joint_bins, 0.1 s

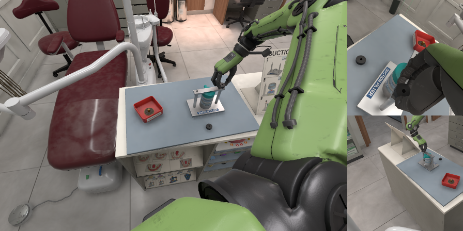R joints -57 123 61 73 59, 440 -489 154, -9 -1 -100, 24 97 -3, 19, tips 15 30 124, 24 63 125, 6 64 124, -10 40 59. Torso joints 678. Base. Camera 113 -38 623, 50 -30 -81, -52 -86 0

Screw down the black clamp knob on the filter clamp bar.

134 121 132 119 154 11 128 125 129 128 130 129 128 129 129 128 128 128 128 128 128 128
